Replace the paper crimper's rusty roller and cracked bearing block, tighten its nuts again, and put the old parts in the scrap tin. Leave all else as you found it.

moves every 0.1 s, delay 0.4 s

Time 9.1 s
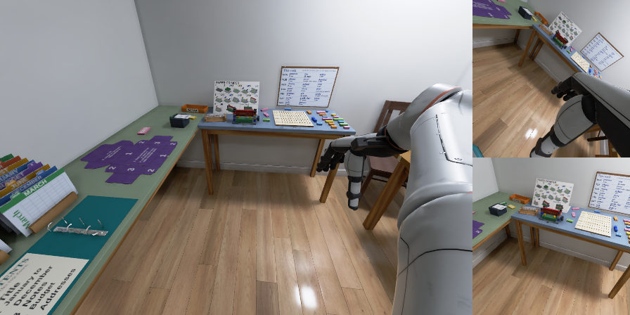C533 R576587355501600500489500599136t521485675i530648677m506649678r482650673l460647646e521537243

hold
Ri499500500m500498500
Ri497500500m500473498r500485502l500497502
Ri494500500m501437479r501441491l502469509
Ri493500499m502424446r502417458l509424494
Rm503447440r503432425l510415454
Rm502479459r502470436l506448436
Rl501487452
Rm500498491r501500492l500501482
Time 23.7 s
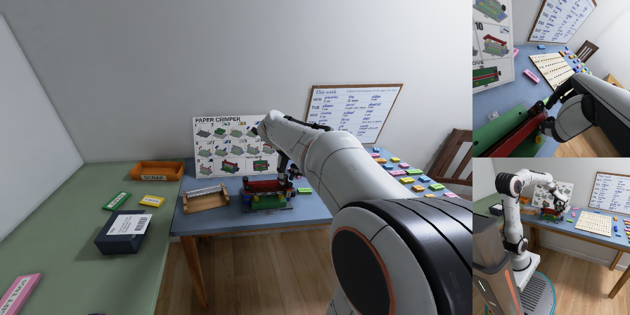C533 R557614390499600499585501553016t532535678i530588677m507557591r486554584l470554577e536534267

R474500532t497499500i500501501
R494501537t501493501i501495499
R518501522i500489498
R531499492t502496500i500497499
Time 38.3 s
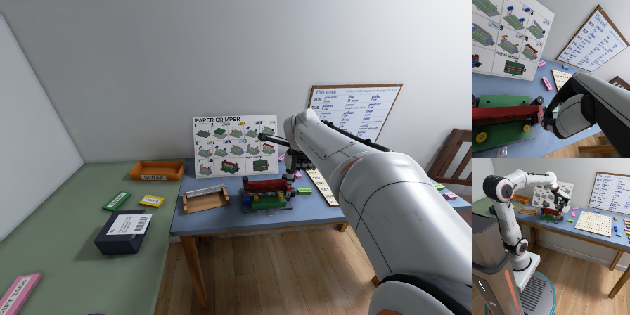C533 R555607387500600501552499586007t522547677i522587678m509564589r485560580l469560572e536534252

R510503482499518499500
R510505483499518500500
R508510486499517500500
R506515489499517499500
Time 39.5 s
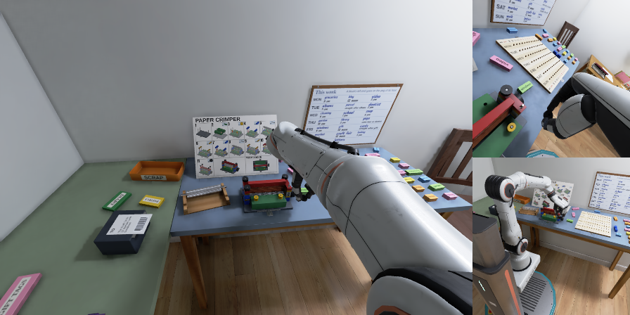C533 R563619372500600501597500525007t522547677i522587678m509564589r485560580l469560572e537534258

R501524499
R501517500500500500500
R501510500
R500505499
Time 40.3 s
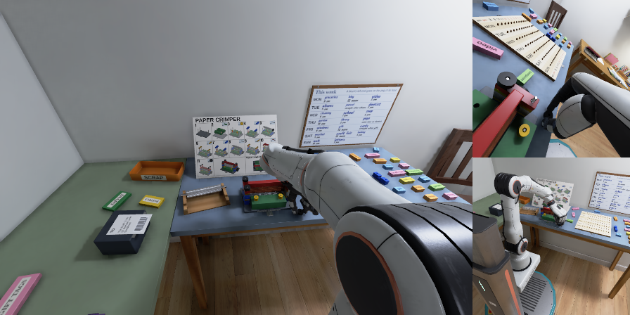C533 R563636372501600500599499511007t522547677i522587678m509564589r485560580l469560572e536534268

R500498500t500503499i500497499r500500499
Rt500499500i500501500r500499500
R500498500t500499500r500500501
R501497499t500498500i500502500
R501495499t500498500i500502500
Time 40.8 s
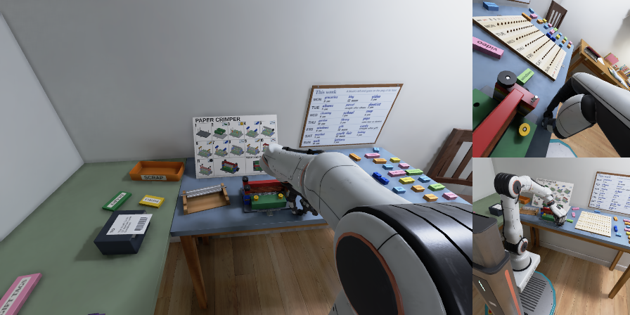C533 R563636372501600500599499511008t521547677i522587678m509564589r486561579l469560572e536534268

R500493500t501493500i500506500m500499503r500499502l500499502
R500490500t500492500i499506500r500497504
R500485499t500494500m500499510r500496506l501496505
R500478499500499500500m500499506r500499508l502497508
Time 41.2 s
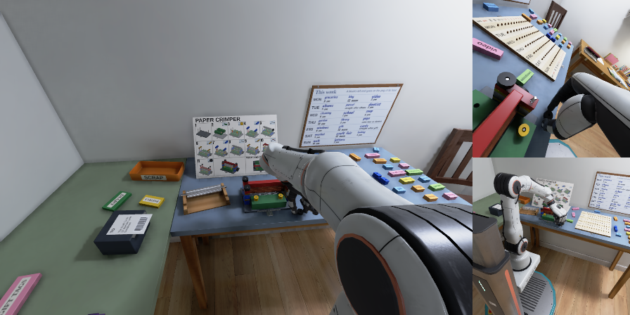C533 R563635372501600500599499511011t521544677i522590678m509564589r486560580l469560572e536534267

R500470500500496500500r500500506l501500505
R500464500500494500500m500498505r500501505l500500504
R499458500500494500500r500500503l500500502
R494456503500493500500m500499505r500500503l500500502
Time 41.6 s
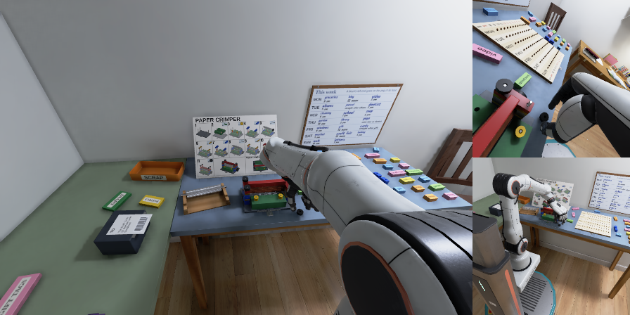C533 R563628372501600500599499511021t521537677i521596678m509562597r486557587l469556578e536534264

R479466509500492500500l501500502
R465482515499492501500m499501502
R456494520499491501500m499501502
R454499521500491500500m499501502l500499501
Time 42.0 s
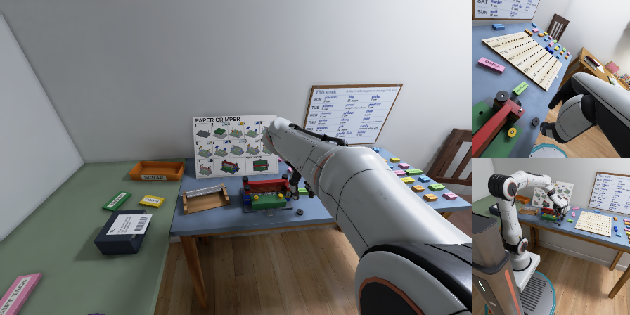C533 R562610373501600501598499521020t521536677i521596678m510559602r486557593l469556583e537534258

R454501520500492500500m500502502
R454501521500492501500
R454501521500492502500
R454501520501492502500
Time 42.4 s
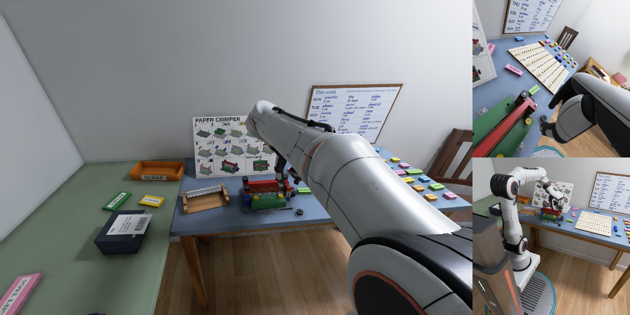C533 R545605380501600500594499533021t521536677i521597678m509560604r486557594l470556584e536534264

R456502519501492502500
R460505517500492501500
R473513512500494501500
R485521507501496502500
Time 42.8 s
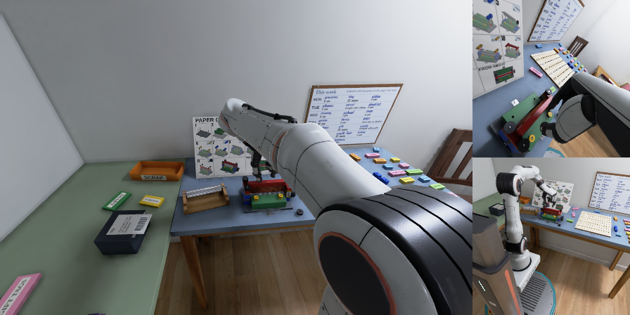C533 R524605389501600500590499544021t521536677i521597678m509562605r486557594l469555585e532534274

R493521502
R498516500501499501500
R501508499
R501503499
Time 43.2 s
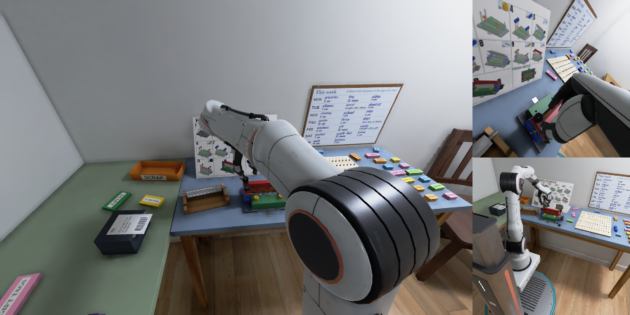C533 R512610395501600499585500552021t521536677i521597678m509562605r486557594l469555585e529536280

hold
hold
Rt507504500i506495500m499495492r500497492l501499493
Rm499498489
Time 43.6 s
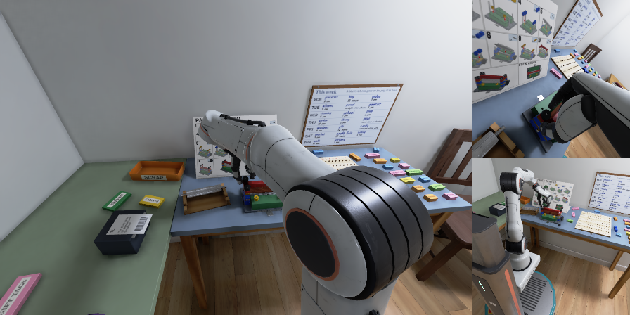C533 R511615395500600500585500553021t521536677i521597678m509562605r486557594l469555585e528536280

Ri506496500m499498489r500497492
Ri504499500m499499493r500499496
hold
Ri501500500m500499498
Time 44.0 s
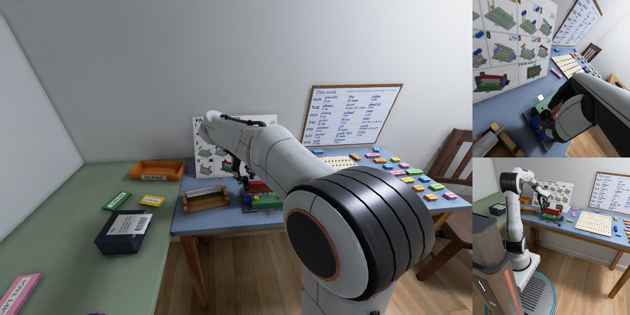C533 R511615395500600500585500553015t527539677i526593678m508558598r486555587l470554579e529536280

hold
hold
hold
R502499514
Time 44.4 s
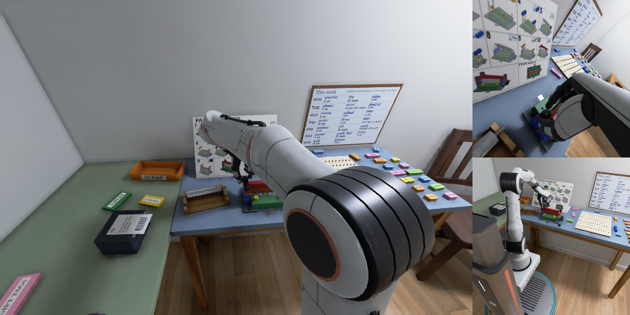C533 R511615395500600500585500553013t528540677i530592678m508557591r486554584l470554577e529536280

R506499523
R515500499t501501500
R521499469t501503500
R505498463t493507499
R484499476t484518496
R470500506t493508498
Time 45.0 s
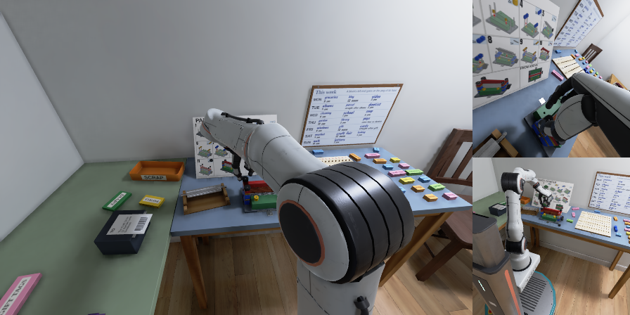C533 R513615400500600499585500553015t530538677i530592678m508557591r486554584l470554577e528536282

R474500531t500498500i499497499
R496500535t505494502i500491498
R520500521t505494501i500487496
R532498491t503497501i501498500
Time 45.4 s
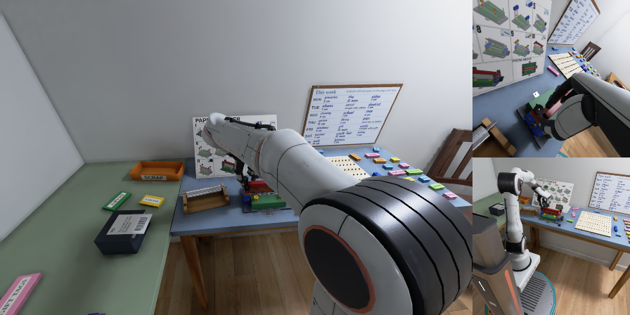C533 R510614390500600501585500553008t524546676i530594679m508557591r486554584l470554577e529535278

R528498466501500501500i500503501
R506498462t493502500i500505502
R484500476t485514497
R471500507t495506498
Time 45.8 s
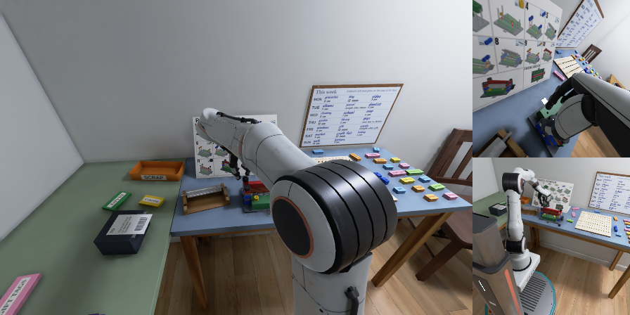C533 R512615401501600499585500553009t529541677i530586676m508557591r486554584l470554577e528536283

R474500531t501501500i499497499
R495500535t505497501i500492497
R519500522t504497501i500487496
R532498491i500497499
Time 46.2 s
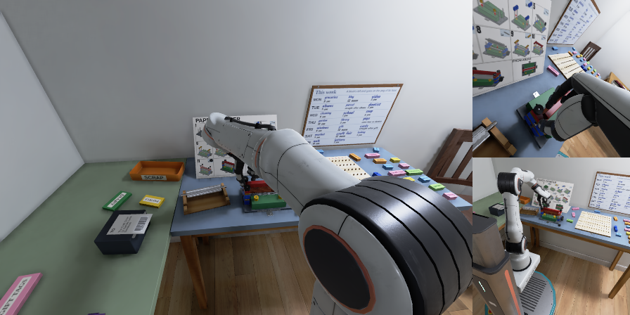C533 R510614390500600501585500553011t524543676i530594679m508557591r486554584l470554577e529535278

R529498466t501499500i500502501
R506498462t493502500i500505502
R484499475t485514497
R470500507t495506499
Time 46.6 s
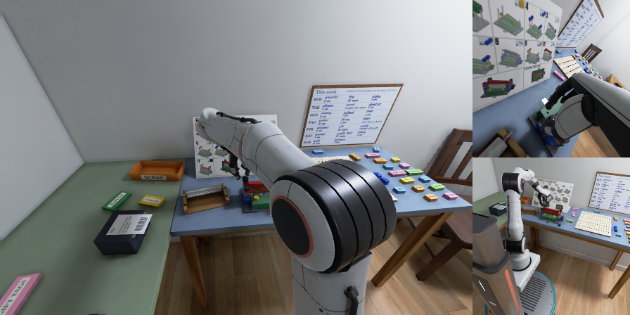C533 R512615401500600499585500553010t529541677i530586676m508557591r486554584l470554577e528536283

R475501531t501501500i500496499
R496501534t505497501i501490498
R520500521t504497501i500485496
R532498492i500497499
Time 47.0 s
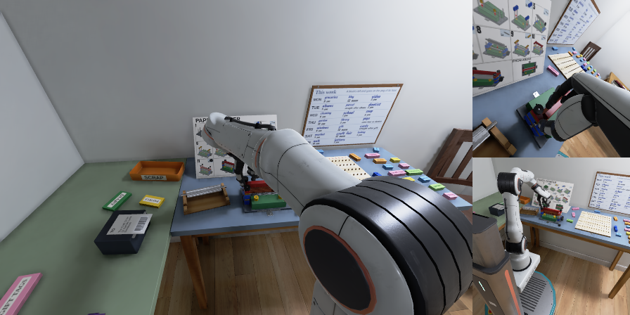C533 R510614390500600501585500553012t523543676i530594679m508557591r486554584l470554577e529535278

R528497467t501499500i500503501
R506498462t493503499i500506502
R484499477t487514496i500504501
R471500507t496505499
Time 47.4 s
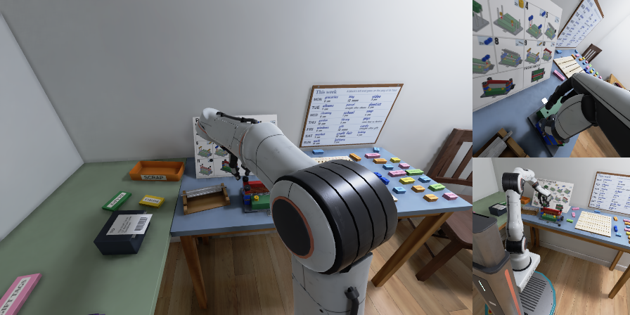C533 R513615399500600499585501553012t534538678i530585676m508557591r486554584l470554577e528536283

R474500531t501500500
R495500535t505497501i500492498
R520501522t504497501i500485497
R533499492i500497500
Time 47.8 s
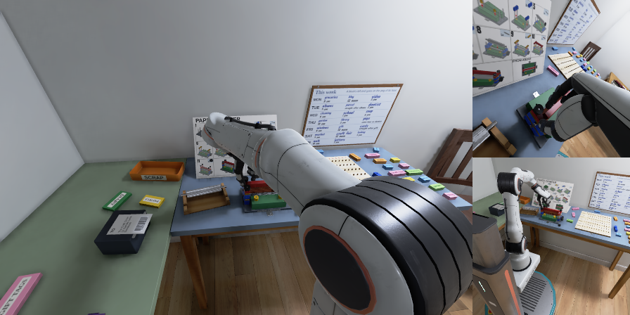C533 R509614391500600501585499553012t524544675i529597679m508557591r486554584l470554577e529535278

R529498466i500503501
R506497462t493502500
R484499476t484514497
R471500507t494506499i500501500
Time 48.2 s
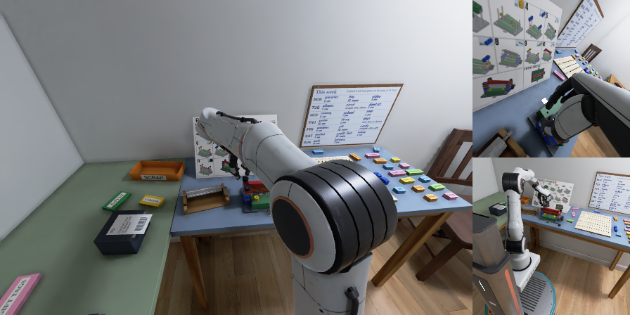C533 R512615401500600499585500553009t529541677i530586677m508557591r486554584l470554577e528536283

R474501531t501501500
R496500535t506497501i501491498
R520500521i500486496
R533498492t502498500i500497499
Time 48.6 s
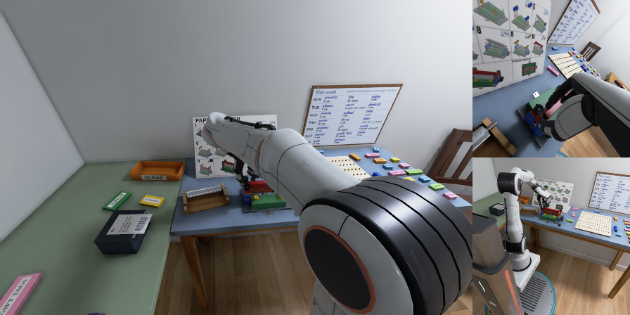C533 R509614392500600501585499552012t522544676i529597679m508557591r486554584l470554577e529535278

R528498466i500503501
R506498462t493502500i500506502
R486499476t486514497
R484500501t496505499
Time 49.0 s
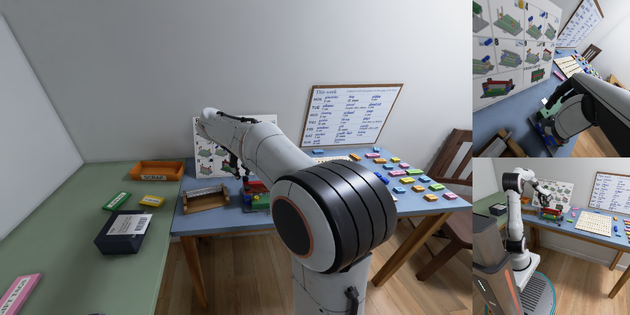C533 R512614400500600499585500553009t529541677i530585676m508557591r486554584l470554577e528536283

R495500520t501501500i499496499
R502500518t505497501
Ri500498500
Rt502498500i501500500
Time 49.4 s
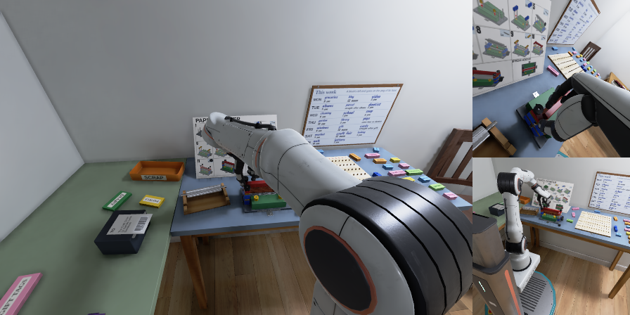C533 R511614390500600501585500553012t524543676i530595679m508557591r486554584l470554577e530535276

Rt501499500i500501500
Ri500501500
hold
R501499507
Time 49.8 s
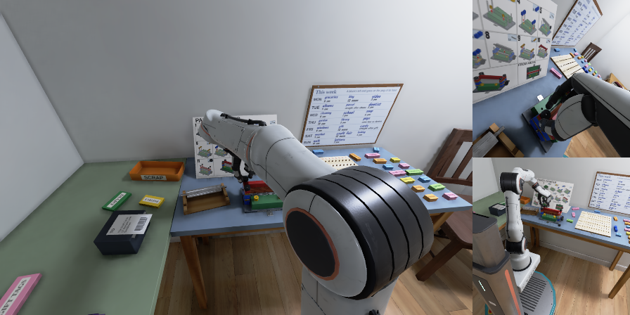C533 R511614395500600500585500553011t528541677i530590678m508557591r486554584l470554577e529536280

R502499521
R509500513
R520500482t501503500
R515498463t499506499
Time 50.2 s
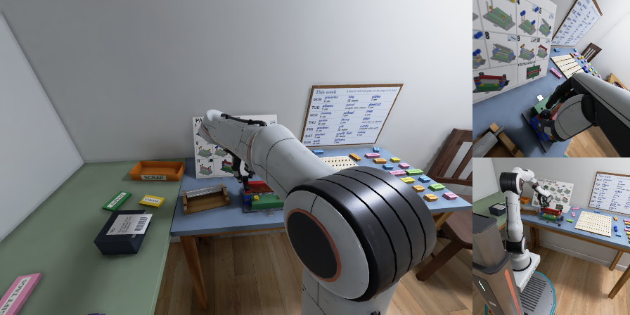C533 R511614398500600500585500553014t528539677i530591678m508557591r486554584l470554577e528536281

R494499466t488515498
R475499491t490514497
R469500521t498501500
R485501535t503495501i500497499
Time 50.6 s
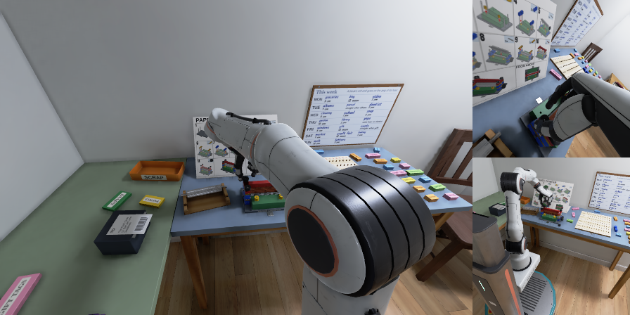C533 R516614393500600500585500553017t532536678i530591678m508557591r486554584l470554577e531535277

R509501530t505493501i501486497
R528499507i500493499
R532498476i500500501
R518497462t500499500i500504501
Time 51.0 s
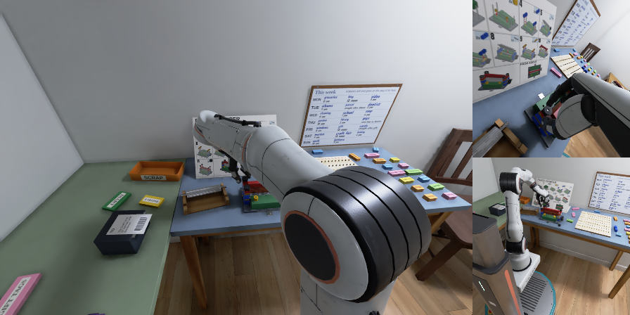C533 R506614398501600500585500552009t526545676i530593678m508557591r486554584l470554577e526537284

R494499467t486509499
R475499491t490511498i500502500
R470500522t498503500i499500500
R485501535t504498500i499497499
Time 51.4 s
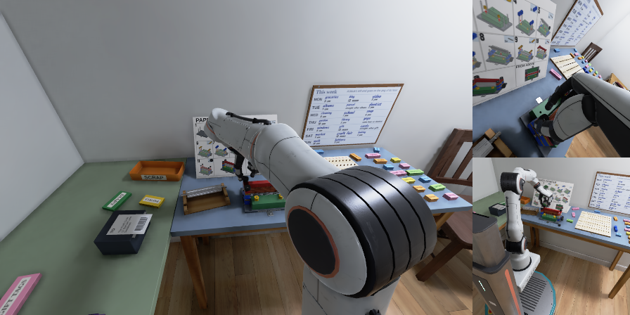C533 R516614393499600500585500553016t531536677i530589678m508557591r486554584l470554577e531535277

R508501531i500486497
R529499507i500494498
R533498476i500501500
R518497462t500500501
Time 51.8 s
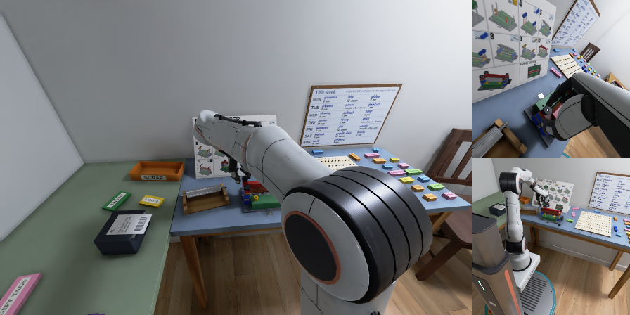C533 R506614398501600500585500552011t526543677i529593678m508557591r486554584l470554577e526537284

R495499466t488509499i500504501
R476499491t492510499
R470500521t499502500
R484501535t503498500i500497500
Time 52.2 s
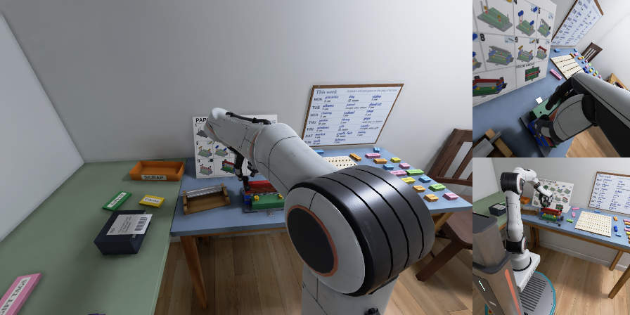C533 R516614393499600500585500553016t531536677i529590677m508557591r486554584l470554577e531535277

R509501531t504497500i501486498
R529499508i501492499
R533498476t501499500i501500500
R517497462i500504500
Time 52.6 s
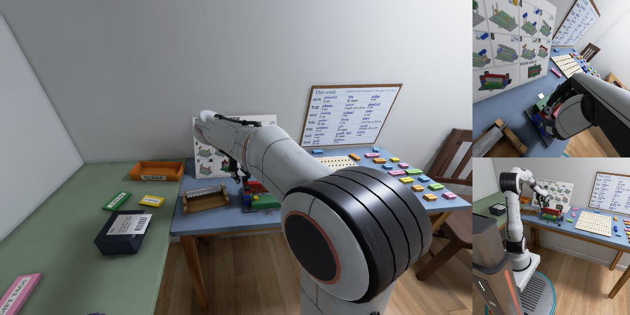C533 R506614398501600500585500552012t526542677i529594678m508557591r486554584l470554577e526537284

R494499466t487509499i499504501
R483499488t492510498
R490500513t499502500i500501500
R499501521t503499501i499496499
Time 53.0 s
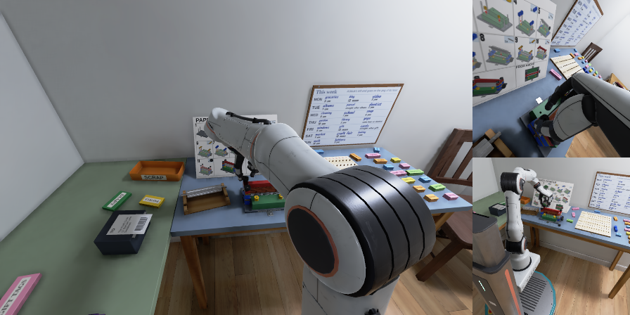C533 R516614393499600500585500553016t531536677i530589678m508557591r486554584l470554577e531535277

R502500513t504497501i500498499
hold
Rt501499500i500501500
hold
